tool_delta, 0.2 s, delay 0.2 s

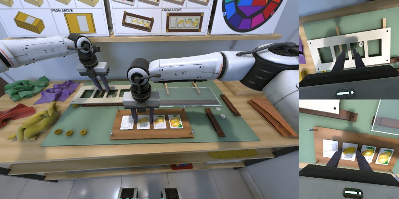R -29 407 257, 0 100 1, 100 0 3, 57. L -268 380 459, -1 99 14, 100 0 2, 32. Base. Head 0 46. Camera 443, 0 72 70, 100 0 0

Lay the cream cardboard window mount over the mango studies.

R500499492500500500494 L500500500500500500500 B500500500
